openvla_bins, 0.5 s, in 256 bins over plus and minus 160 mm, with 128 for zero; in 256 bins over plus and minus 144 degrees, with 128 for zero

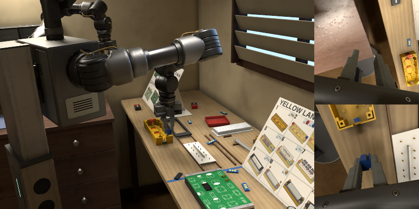R 50 109 1374, 5 95 32, 97 -12 20, 17. L -269 -225 1733, 6 94 32, 95 4 -30, 29. Base. Camera 1415, -6 -95 -32

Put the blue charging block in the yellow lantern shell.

119 120 154 131 168 141 0 128 128 128 128 128 128 68 128 128 128
